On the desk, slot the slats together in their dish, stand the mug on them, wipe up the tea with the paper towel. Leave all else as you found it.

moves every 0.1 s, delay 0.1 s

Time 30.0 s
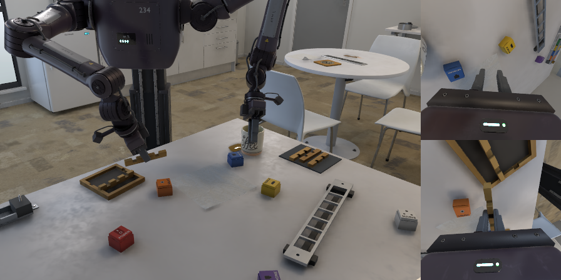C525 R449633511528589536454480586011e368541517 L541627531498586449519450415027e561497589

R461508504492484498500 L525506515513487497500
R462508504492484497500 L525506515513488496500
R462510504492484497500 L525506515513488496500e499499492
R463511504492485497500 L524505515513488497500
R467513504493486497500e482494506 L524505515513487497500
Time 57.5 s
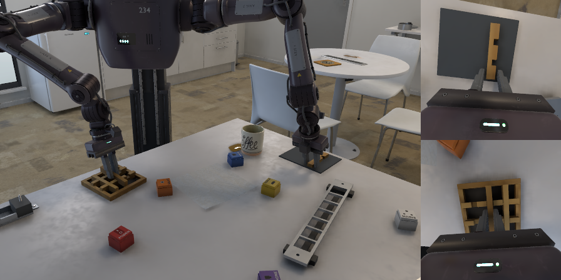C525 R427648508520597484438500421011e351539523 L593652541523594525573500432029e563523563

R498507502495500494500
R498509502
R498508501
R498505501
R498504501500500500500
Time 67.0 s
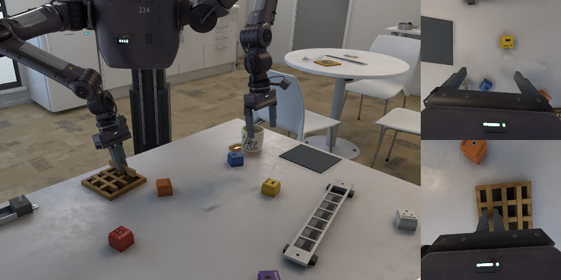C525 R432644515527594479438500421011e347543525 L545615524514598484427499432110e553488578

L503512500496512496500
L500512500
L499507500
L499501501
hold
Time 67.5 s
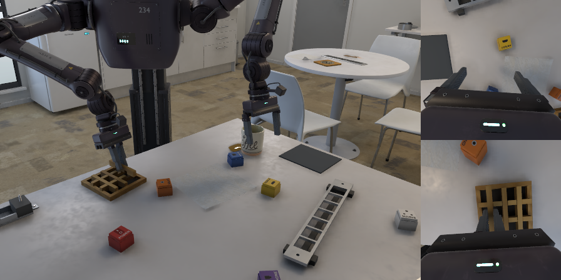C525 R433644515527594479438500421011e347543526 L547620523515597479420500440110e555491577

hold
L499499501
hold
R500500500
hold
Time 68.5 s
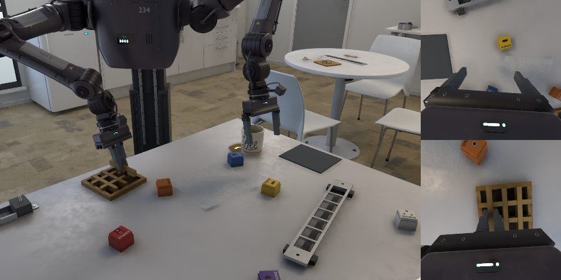C525 R433644515527594479438500421011e347543525 L546620524515597479420500440110e556491577

R496502502504499505500
R497503501505500506500
R499504501504500505500
R499505501502500503500
R498505502
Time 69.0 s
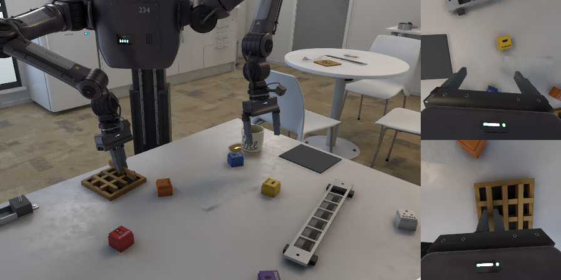C525 R432646515519597485439500421011e353543523 L546620523515597479420500440110e555491577

R499504502
R499503501
R501502500
R503502499
R502503499498500498500
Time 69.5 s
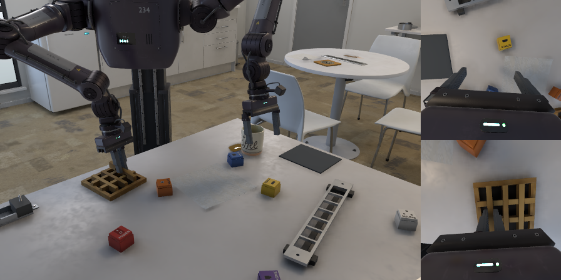C525 R433647515519597486439500421011e354544522 L546620524515597479420500440110e555491577

R500504500496500495500
R498506502496500494500 L499499501
R498507502496500494500
R498508501497500496500
R498508501
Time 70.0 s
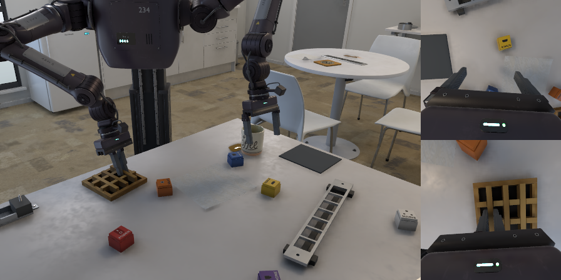C525 R433650515527594479439500421011e348546525 L546620524515597479420500440110e556491577

R499506501
hold
hold
R499504501500500500510
R498504501500500500508
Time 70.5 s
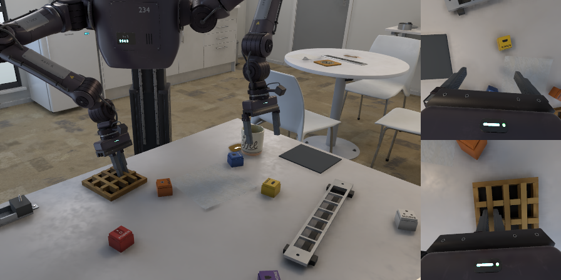C525 R433651515527594479439500421011e348547525 L546620524515597479420500440110e556491577

hold
hold
hold
hold
R499498501
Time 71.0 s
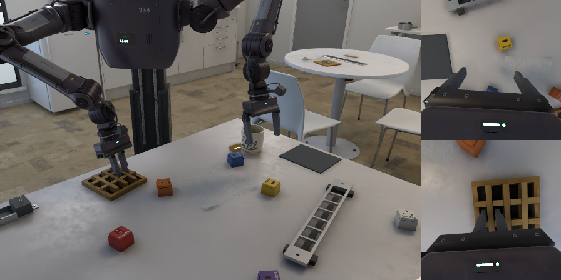C525 R433652515527594479439500421019e348547526 L546620523515597479420500440110e556491577

R499493501
R499486501
R497476501
R492467500
R477466498
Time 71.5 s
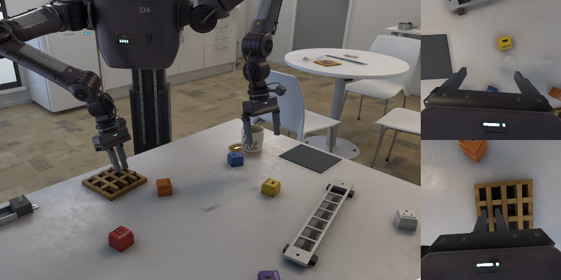C525 R431642515527594479439500421019e344542527 L546620523515597479420500440110e556491577

R461470497
R452475496e457477533
R448480495
R448483495
R448485495500500500540
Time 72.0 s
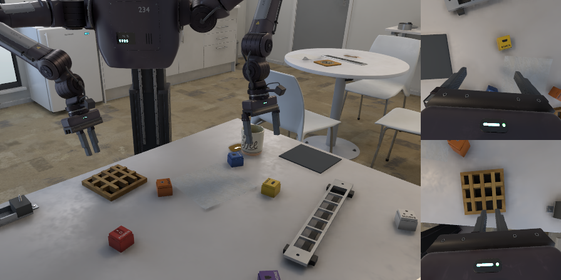C525 R406629512528594479439500421019e321531547 L546620523515597479420500440110e556491577

R447486495500500500540
R446487495500500500540
R446488495500500501540
R446488495500500501531
R447488495
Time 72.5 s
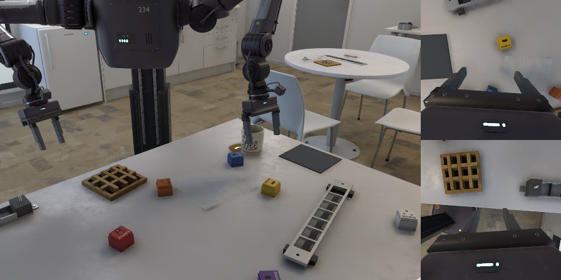C525 R376621509528594479439500421061e309532576 L546620524515597479420500440110e556491577

R448488494
R451489495
R456490496
R468492497
R481495498
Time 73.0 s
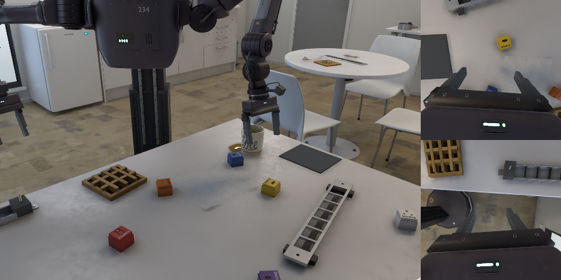C525 R351616506528594479439500421070e307535589 L546620524515597479420500440110e556491577

R492498499
hold
hold
hold
hold
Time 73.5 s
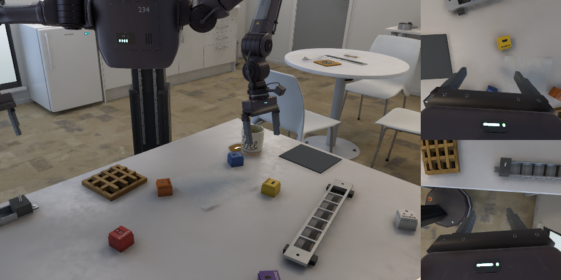C525 R349615506527594479439500421070e307535590 L546620523515597479420500440110e556491577

hold
hold
R501499502
hold
R500499501
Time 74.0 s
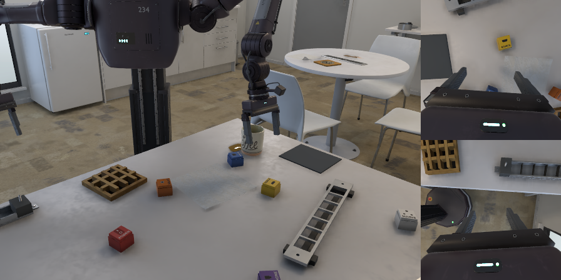C525 R350615506527594479439500421070e307535590 L546620523515597479420500440110e556491577

hold
hold
B497498504
B487491518
B474481536
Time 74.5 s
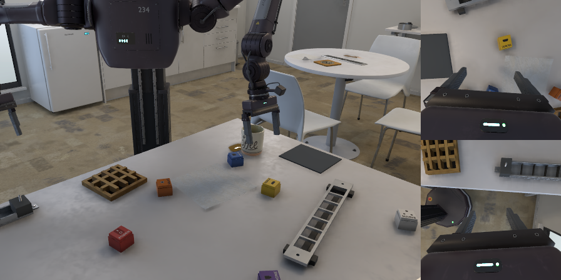C525 R351616505528594480441500419070e306535589 L547621527515597480421500438110e555491581

B465474549
B462472551
B466475545
B476482533
B490492515
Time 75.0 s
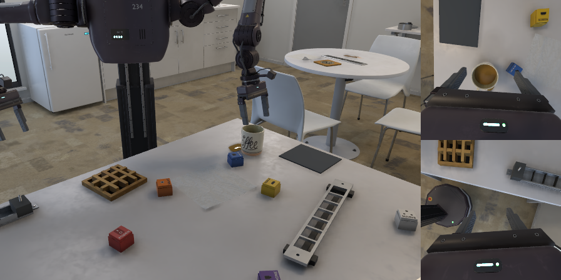C525 R354615511531594484455499411070e297535584 L543619566519596482433500426110e544491619

hold
hold
L502501501500500500500
hold
hold
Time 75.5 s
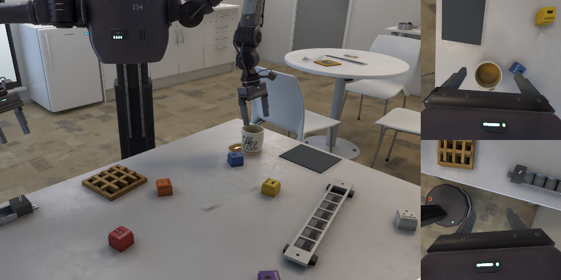C525 R355615509531594485456500410070e297535583 L545621565519597483433500426110e543491619

hold
hold
hold
hold
L500504502
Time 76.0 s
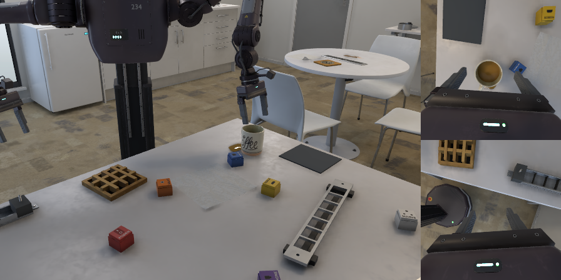C525 R355615510531594485456500410070e297535583 L544620565519597483433500426110e543491619

L500510504
L500519504
L501528504
L501533503
L501532502e513531492
